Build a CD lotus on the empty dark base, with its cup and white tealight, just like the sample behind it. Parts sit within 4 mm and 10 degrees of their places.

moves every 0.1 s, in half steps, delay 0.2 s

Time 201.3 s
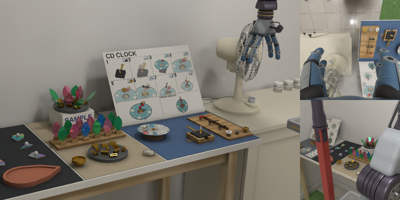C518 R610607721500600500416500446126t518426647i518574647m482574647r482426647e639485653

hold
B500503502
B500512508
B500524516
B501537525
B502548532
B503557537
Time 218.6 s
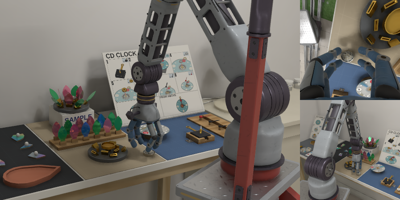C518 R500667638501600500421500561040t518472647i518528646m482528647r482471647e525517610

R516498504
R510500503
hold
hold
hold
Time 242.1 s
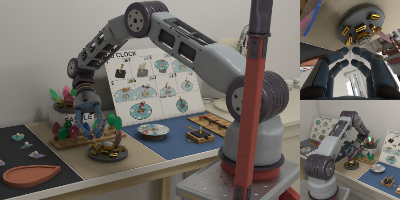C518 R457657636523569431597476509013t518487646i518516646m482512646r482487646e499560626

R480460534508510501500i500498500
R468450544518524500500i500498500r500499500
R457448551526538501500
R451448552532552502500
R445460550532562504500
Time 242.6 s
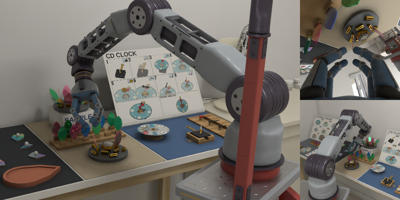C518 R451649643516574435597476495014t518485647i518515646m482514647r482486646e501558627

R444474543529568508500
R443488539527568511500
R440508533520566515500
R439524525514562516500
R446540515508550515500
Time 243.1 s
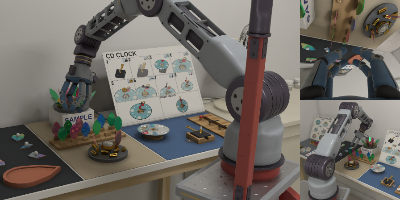C518 R436642655480588457580489441014t518485647i518515646m482514647r482486646e507544624

R455542507506536513500
R468538500503522508500
R480528498501510504500
R492516499
hold
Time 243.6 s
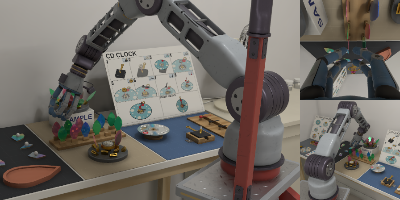C518 R424651658459587472555500417014t518485647i518515646m482514647r482486646e506543622

R500500498
hold
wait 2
R498502502498502500500
R496508501
R494516499496500500500
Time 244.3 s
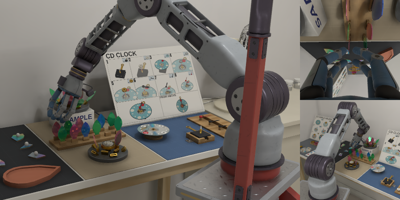C518 R423652658459587472555500417014t518485647i518515646m482514647r482486646e506544622

R493522495t500502500i500499500m500498500r500501500
R493520495t500505500i500496500m500495500r500504500
R495512495t500505500
R496506500t500505500i500495500m500494500r500504500
Rt500505500i500495500m500494500r500504500
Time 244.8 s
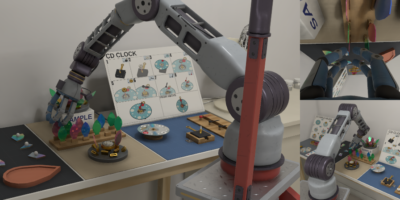C518 R422656658459586471555498417011t518487647i518514646m482513647r482486646e504547623

R500500500t500505500i500495500m500494500r500504500
Rt500504500i500495500r500504500
Rt500501500i500499500r500505500
R500496500t500504498i500494497m500494497r500505498
R500486500t500511494i500485492m500484492r500514493
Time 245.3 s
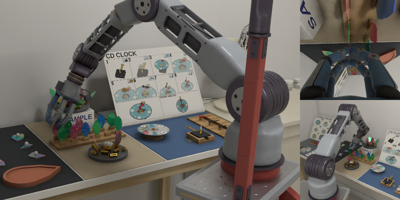C518 R422656657459586471555498417000t518494647i518508647m482506647r482492647e504548623

R502474498502498498500t500517491i500477487m500476486r500522487
R508466497506492499500t500517491i500476487m500475485r500523487
R517460490513478496500
R529456481521462493500
R536452470527450491500
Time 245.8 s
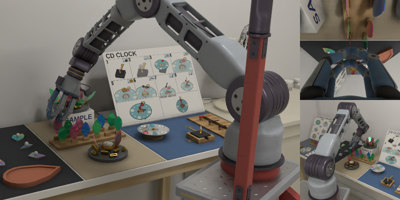C518 R423650657462588472561501420000t518495646i518507646m482504646r482494646e505543620

R543454465530440490500
R545458461528436485500
R543462459526432483500
R542466455522432483500
R542472455519430480500
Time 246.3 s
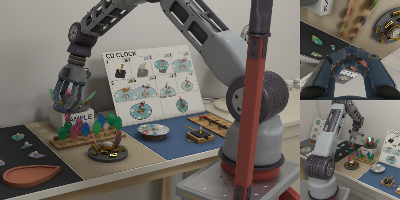C518 R434639648483597481592508462000t518495646i518507646m482504646r482494646e508530610

R542478455515430480500
R542486455511430477500
R542494453507432477500
R542502453503432474500
R542510455499432474500
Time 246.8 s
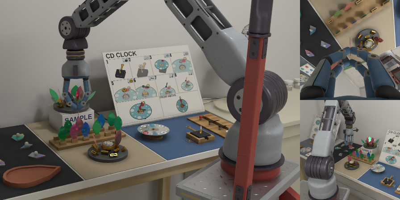C518 R446634637510599491597493522000t518495646i518507646m482504646r482494646e508523599

R542518457495432473500
R543528461493432473500
R545538465490434470500
R546544469488436468500
R543550475486442470500
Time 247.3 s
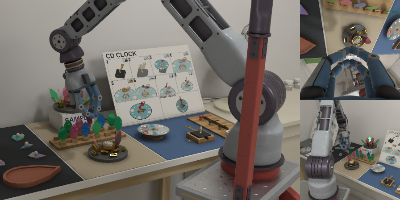C518 R457639628532595500568476569000t518495646i518507646m482504646r482494646e505523594

R539548481485452474500
R532544488487462478500
R523536495490474485500
R512528499495486491500
R506518501
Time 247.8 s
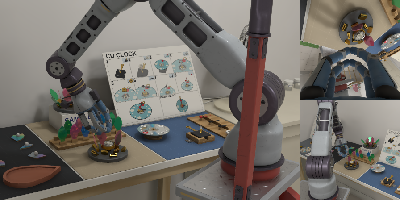C518 R468651623552585509524475594000t518495646i518507646m482504646r482494646e496530591

R502508500
hold
hold
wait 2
R500502500
R498506500
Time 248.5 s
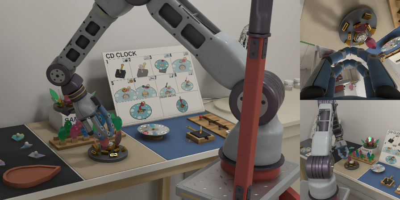C518 R468653623553584509522475594000t518495646i518507646m482504646r482494646e495532592

R500510502
R500510502
R500510502
R500508502
R502508502
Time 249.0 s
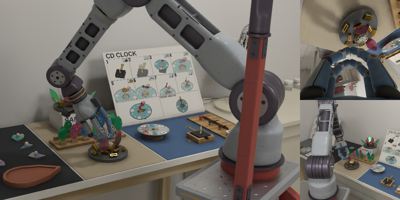C518 R468655624553584509522475594000t518495646i518507646m482504646r482494646e494533592

R502508502
R500510502
R500510502
hold
hold
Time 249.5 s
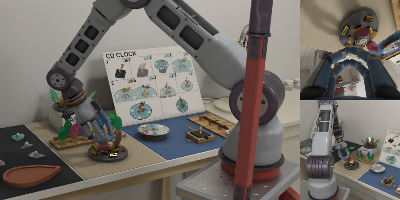C518 R468657624553584509522475594000t518495646i518507646m482504646r482494646e494534593

R500500500
hold
hold
R500502500t500508496i500488494m500487494r500512494
R500502498t500499500i500499500m500499500r500501500
Ri500501500m500501500r500499500
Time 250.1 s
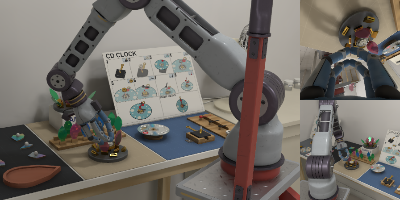C518 R468658624553584509522475594000t518495646i518507646m482504646r482494646e493535593

hold
Rt500500499i500501499m500500499r500500499
Rt500499500i500501500m500501500r500499500
Rt500495500i500505500m500504500r500496500
R500498500t500491500i500508500m500508500r500494500
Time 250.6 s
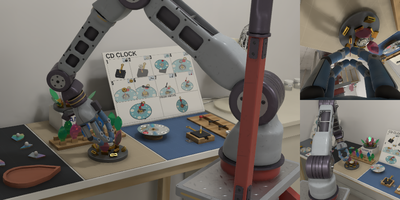C518 R468658624553584509522475594000t518493646i518509646m482506647r482492646e493535593

R496494501t500493500i500506500r500495500
R492486501i500503500
R484470500498498500500i500500501
R474454501496494500500
R456446513494484501500i500499500
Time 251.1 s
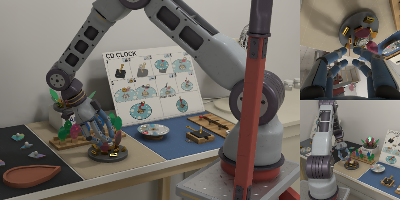C518 R468657624553584509522475594014t518485646i518515646m482513647r482486646e493534593

R442446527490472501500
R430450546484456500500
R422458561480446498500
R423476571478440497500
R430496576480440496500
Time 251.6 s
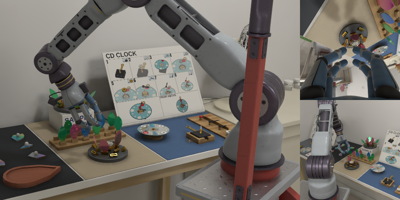C518 R456644629551585513504483598013t518485646i518514646m482514647r482486646e494534592

R446518576482444496500
R461534568486450496500
R479544556488462497500
R489546541492472497500
R499538526496484498500
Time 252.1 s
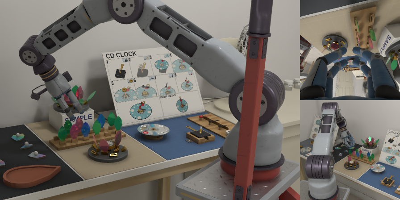C518 R439645649545586523453501588013t518485646i518514646m482514647r482486646e487549599

R502524512
R503514504
hold
hold
hold
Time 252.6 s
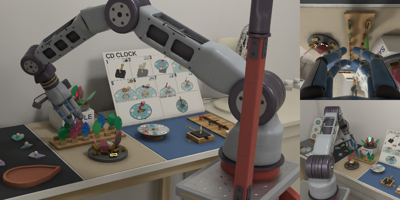C518 R439652654544586525445504583013t518485646i518514646m482514647r482486646e486552601

hold
R502502500500498502500
R504508500502498502500
R506514503
R506520503t500501500i500499500m500498500r500501500
R506518503t500505500i500496500m500494500r500504500
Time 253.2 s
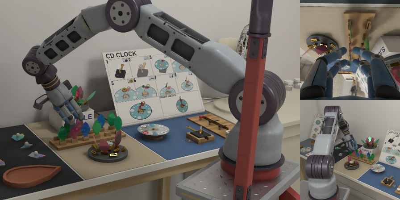C518 R439654654543587526444502583013t518485646i518514646m482514647r482486646e486552601

R504512502
R504506500t500505500i500496500m500494499r500504500
R502502500t500505500i500495500m500494499r500505500
Rt500504500m500495500
Rt500504500i500495500r500505500
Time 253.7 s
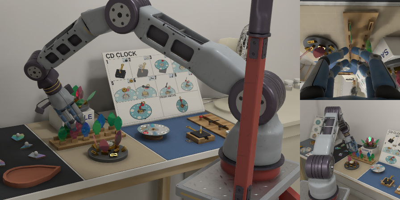C518 R440657654543587526444502583004t518490646i518510646m482508647r482490646e486553602

Rt500501499i500499499m500499499r500501499
R500494500t500507497i500490495m500490495r500511495
R500486500t500513493i500481490m500481489r500519490
R504472500t500516491i500477487m500477486r500524487
R512458499498502500500t500515492
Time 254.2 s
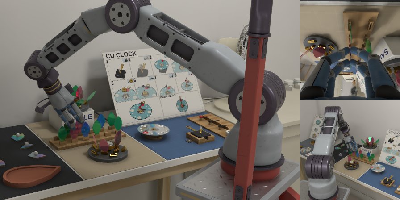C518 R440655654543587526444502583000t518494646i518507646m482505646r482493646e486552602

R531450498492506497500i500477488
R555450497487512494500m500478487
R575466495483518490500
R586488490479520487500
R582516488479520487500
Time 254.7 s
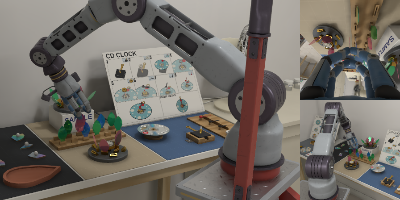C518 R450644653547587516451511586000t518495646i518506646m482504645r482494646e492543603

R568534486485516490500
R546542488491510495500
R524536489
R511524493
hold
